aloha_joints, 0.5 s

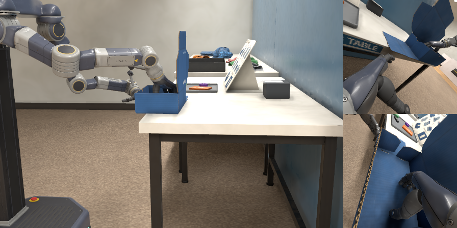R joints 14 70 -72 46 87 -59 -42, 637 -24 797, 1 0 -100, 43 90 0, 72, tips 15 2 124, 21 90 125, 4 89 124, -13 91 121, -28 91 108. L joints 61 30 -32 51 91 -92 -24, 467 295 749, -12 -95 -30, -99 12 0, 96, tips 15 36 106, 21 -130 107, 4 -131 108, -13 -131 104, -30 -124 85. Torso joints 490. Base. Camera 853 -1531 1090, -12 97 -21, 99 12 -1
[1.067, 0.532, -0.555, 0.885, 1.589, -1.606, -0.417, 1.00, 0.015, 0.036, 0.106, 0.021, -0.130, 0.107, 0.004, -0.131, 0.108, -0.013, -0.131, 0.104, -0.030, -0.124, 0.085, 0.243, 1.221, -1.250, 0.804, 1.517, -1.030, -0.738, 0.75, 0.015, 0.002, 0.124, 0.021, 0.090, 0.125, 0.004, 0.089, 0.124, -0.013, 0.091, 0.121, -0.028, 0.091, 0.108, 0.490, 0.000, 0.000, 0.000]

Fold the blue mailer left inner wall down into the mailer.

[1.018, 0.598, -0.540, 0.911, 1.597, -1.600, -0.347, 1.00, 0.015, 0.036, 0.107, 0.021, -0.130, 0.107, 0.004, -0.131, 0.108, -0.012, -0.131, 0.104, -0.031, -0.125, 0.083, 0.239, 1.204, -1.253, 0.784, 1.518, -1.024, -0.758, 0.60, 0.015, 0.011, 0.125, 0.021, 0.087, 0.126, 0.004, 0.089, 0.126, -0.013, 0.091, 0.121, -0.028, 0.092, 0.108, 0.489, 0.000, 0.000, 0.000]
